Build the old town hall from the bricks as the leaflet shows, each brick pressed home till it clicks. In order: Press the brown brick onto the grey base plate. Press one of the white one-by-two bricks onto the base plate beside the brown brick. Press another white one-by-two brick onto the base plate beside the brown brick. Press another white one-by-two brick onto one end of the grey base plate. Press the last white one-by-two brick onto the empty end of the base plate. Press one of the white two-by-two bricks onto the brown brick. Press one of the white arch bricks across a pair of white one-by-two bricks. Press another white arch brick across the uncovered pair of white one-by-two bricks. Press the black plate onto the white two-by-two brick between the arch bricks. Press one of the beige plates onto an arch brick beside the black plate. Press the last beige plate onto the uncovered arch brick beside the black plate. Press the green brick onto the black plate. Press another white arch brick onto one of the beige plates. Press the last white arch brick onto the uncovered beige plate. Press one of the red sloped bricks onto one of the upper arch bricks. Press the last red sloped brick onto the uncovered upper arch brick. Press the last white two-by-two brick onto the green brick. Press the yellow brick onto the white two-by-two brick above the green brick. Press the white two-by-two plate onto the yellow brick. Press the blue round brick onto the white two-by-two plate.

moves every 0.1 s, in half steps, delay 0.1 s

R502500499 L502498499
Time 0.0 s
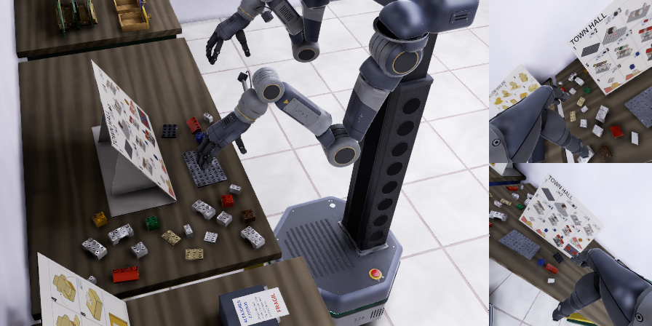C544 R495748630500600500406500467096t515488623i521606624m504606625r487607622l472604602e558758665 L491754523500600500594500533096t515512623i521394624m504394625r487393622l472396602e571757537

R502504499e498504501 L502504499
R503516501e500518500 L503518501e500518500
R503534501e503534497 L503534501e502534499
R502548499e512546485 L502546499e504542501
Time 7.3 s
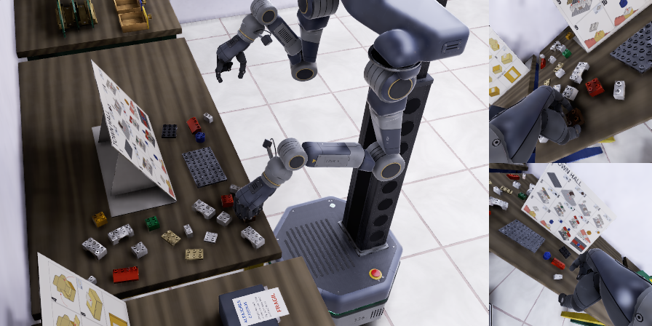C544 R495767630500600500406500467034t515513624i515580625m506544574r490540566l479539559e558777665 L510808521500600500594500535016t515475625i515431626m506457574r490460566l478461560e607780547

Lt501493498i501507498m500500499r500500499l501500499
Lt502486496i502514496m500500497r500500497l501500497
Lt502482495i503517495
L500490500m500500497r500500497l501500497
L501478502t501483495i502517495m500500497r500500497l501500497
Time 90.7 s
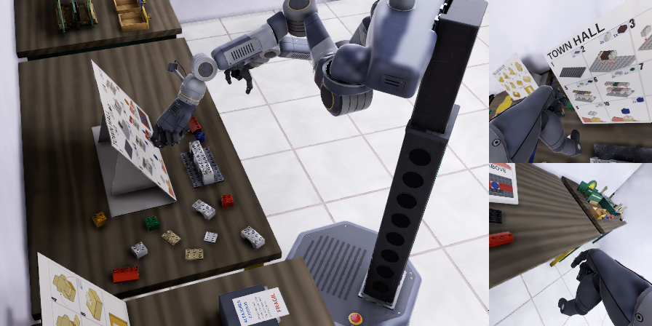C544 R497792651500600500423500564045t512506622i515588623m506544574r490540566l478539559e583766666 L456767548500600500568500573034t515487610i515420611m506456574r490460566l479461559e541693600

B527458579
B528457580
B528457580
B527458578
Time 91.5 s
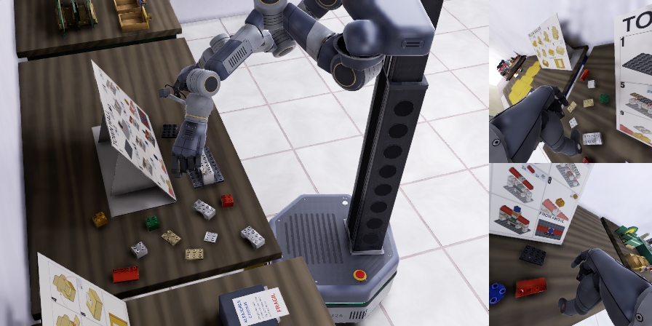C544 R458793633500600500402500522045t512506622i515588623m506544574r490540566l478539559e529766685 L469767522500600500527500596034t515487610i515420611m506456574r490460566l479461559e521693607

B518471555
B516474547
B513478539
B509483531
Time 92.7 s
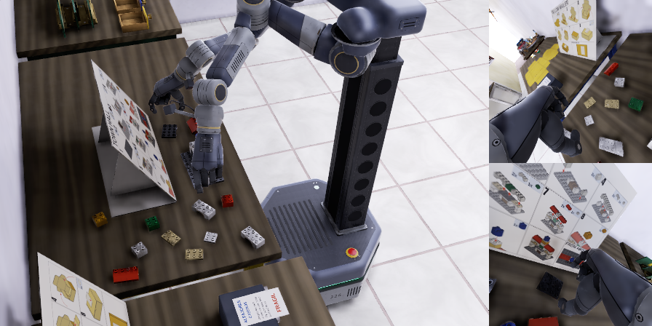C544 R444793618500600500400500500045t512506622i515588623m506544574r490540566l478539559e505766685 L479767512500600500506500600034t515487610i515420611m506456574r490460566l479461559e512693607

R502518495
R504532492500498500500
R503542490
R504536492500498500500
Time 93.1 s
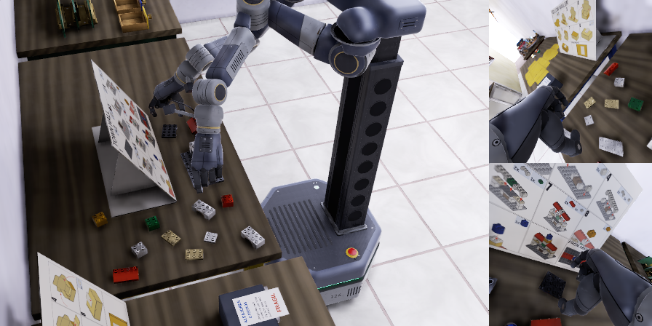C544 R444798617500600500400500499045t512506622i515588623m506544574r490540566l478539559e508768684 L479767512500600500506500600034t515487610i515420611m506456574r490460566l479461559e512693607

R502522495
R501510497
hold
hold
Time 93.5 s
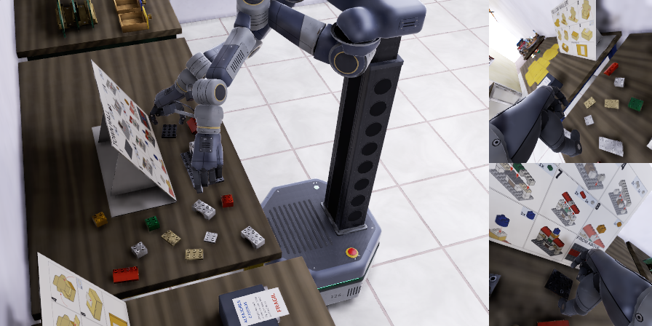C544 R444803616500600500400500499045t512506622i515588623m506544574r490540566l478539559e509768684 L479767512500600500506500600034t515487610i515420611m506456574r490460566l479461559e512693607

hold
R503514501t503503495i500495492
R503532503501498502500t503504493
R501542504t502504493i500496493
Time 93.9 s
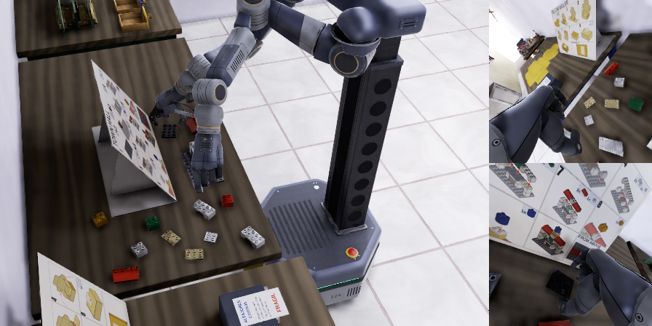C544 R444806616500600500400500498040t515509618i515583617m506544574r490540566l478539559e510769684 L479767512500600500506500600034t515487610i515420611m506456574r490460566l479461559e512693607

R501542502t500504492i500496493e507504502
R502530499t500505492i500495492
R503516501t501505493
R503506501t501504495i501496497
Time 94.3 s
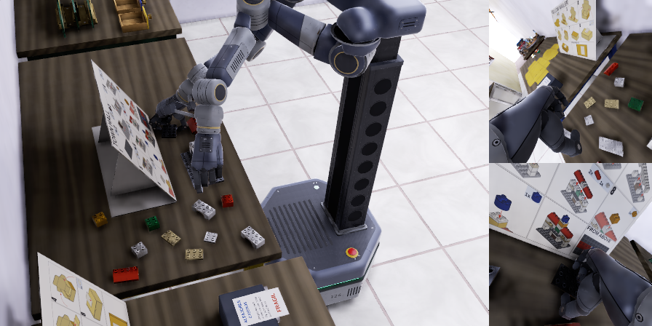C544 R444813616500600500400500498031t515514609i516578608m506544574r490540566l478539559e512770684 L479767512500600500506500600034t515487610i515420611m506456574r490460566l479461559e512693607

Rt501505498i501495500
R502500499t501504499
Rt501505500i501495501
Rt500501500i500499500
Rt500503499i500496499m500500498r500500498l501500499
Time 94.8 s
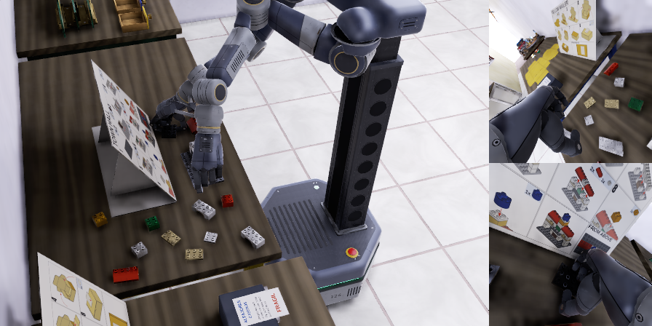C544 R444813616499600500400499498026t516518607i517575608m506544574r490540566l478539559e512770684 L479767512500600500506500600034t515487610i515420611m506456574r490460566l479461559e512693607

Rt500505499i501495498m500500497r500500497l501500497
Rm500500497
R502496499i501494498m500500497r500500497
R502488499t500506498m500500497r500500497l501501497
R504474499m500500497
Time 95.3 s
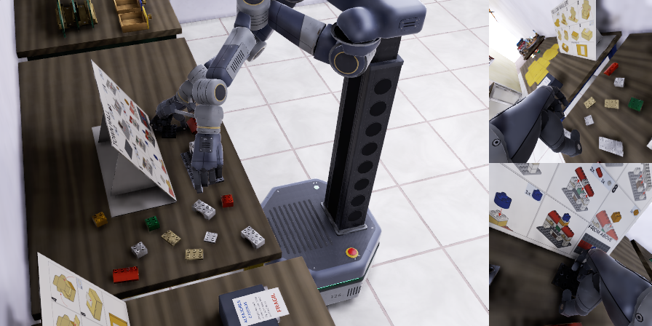C544 R444813616500600500400500498026t516518607i517575608m506544571r490540562l479539557e512770684 L479767512500600500506500600034t515487610i515420611m506456574r490460566l479461559e512693607

R511454490500498500500m500500497r500500497
R520438474500494500500m500500497r500501497l500500498
R540438447500486500500e465484481
R561448421500480500500m500500497r500501498l500500498e466482470
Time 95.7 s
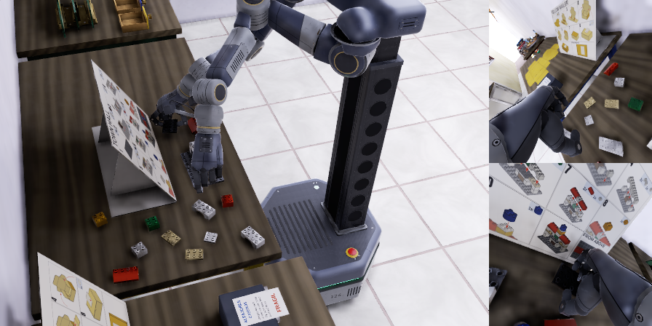C544 R447802612499600500400499495026t517518607i517575608m506544567r490540559l479540553e508768682 L479767512500600500506500600034t515487610i515420611m506456574r490460566l479461559e512693607

R572464406500476500500e469484456
R575478403500474500500m500500497r499501498l500501499e473486448
R575486403500474500500e476486445
R572490406500476500500m500501498l500501499e478484440
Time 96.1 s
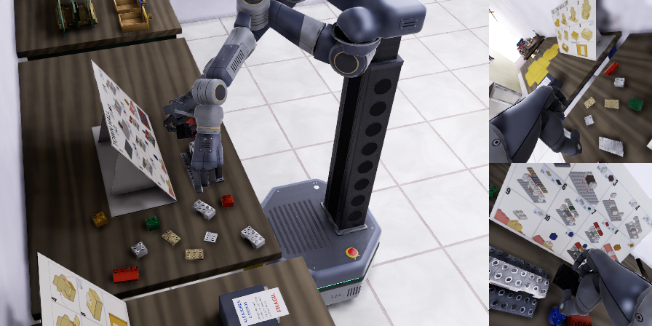C544 R463796592499600500403499476026t517518607i517575608m506544564r490541557l479541552e502765671 L479768512500600500506500600034t515487610i515420611m506456574r490460566l479461559e512693607

R564498418500478500500r500502499l500501499e485486446
R551508435498484501500e493492458
R529516462498490501500
R512520487
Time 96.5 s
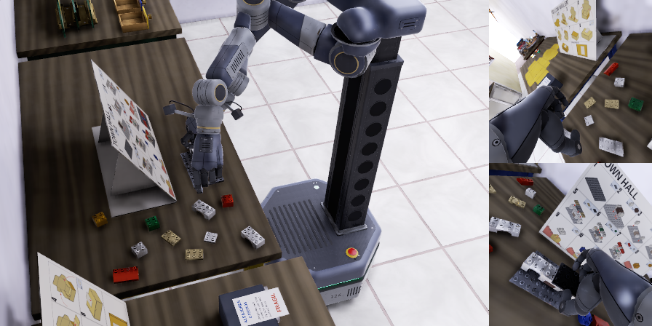C544 R475796575499600500407499462027t517518607i517575608m506545562r490543556l478542551e500763662 L479768512500600500506500600034t515487610i515420611m506456574r490460566l479461559e512693607

R504514499
hold
hold
R500504500495502498500
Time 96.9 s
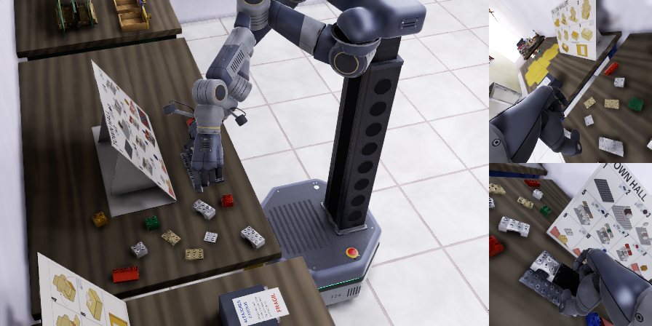C544 R476799574499600500408499462027t517518607i517575608m506545562r490543556l478542551e501764662 L479767512500600500506500600034t515487610i515420611m506456574r490460566l479461559e512693607

R497508499490506497500
R498508501
R499506503
R500506500
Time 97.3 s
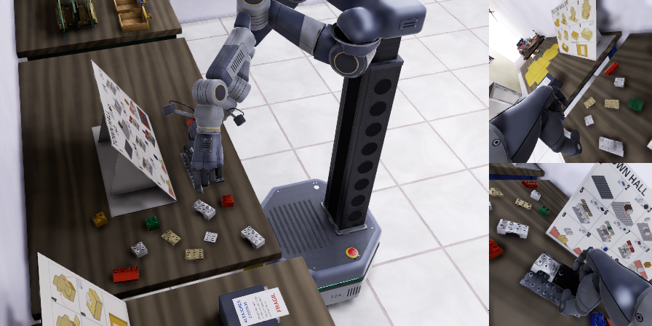C544 R475800574500600496407499464027t517518607i517575608m506545562r490543556l478542551e502765663 L479767512500600500506500600034t515487610i515420611m506456574r490460566l479461559e512693607

R502506499
R503504501
hold
hold
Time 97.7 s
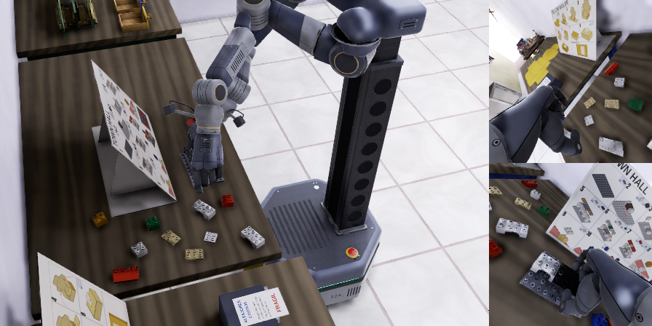C544 R475801574500600495407498464027t517519607i517576608m506545562r490543556l478542551e502765664 L479767512500600500506500600034t515487610i515420611m506456574r490460566l479461559e512693607

R503506501t499502499i500496499
Rt500500501i500499500
R503502501t499498500i500502500
R501494502t500497501i500503500
